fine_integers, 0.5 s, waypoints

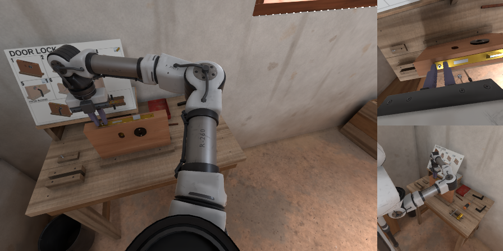R 696 270 217, 0 0 -100, 20 -98 0, 16. Base. Camera 250 -7 639, 68 -6 -73, -9 -100 0
69557,27028,21660,31220,3105,0,1631,0,0,0

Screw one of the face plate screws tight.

69509,27086,21665,23886,20272,54,1631,-4,-15,1
